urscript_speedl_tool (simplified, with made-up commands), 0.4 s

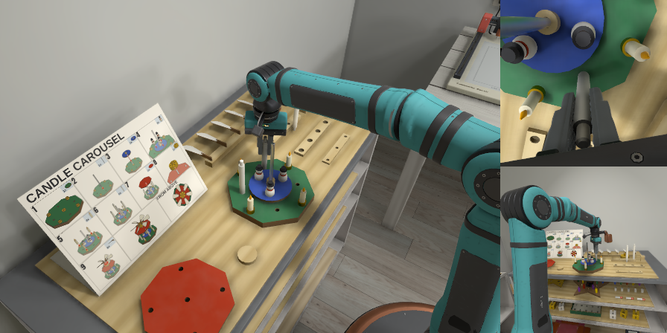R 45 727 815, 0 100 0, -100 0 6, 14. Base. Camera 834, 0 70 72, 100 0 0

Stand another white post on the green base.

speedl(in_tool([0.001, 0.001, 0.003, 0.00, 0.00, 0.00]), a=5)
rq_move(254)
set_base([0.000, 0.000, 0.000])
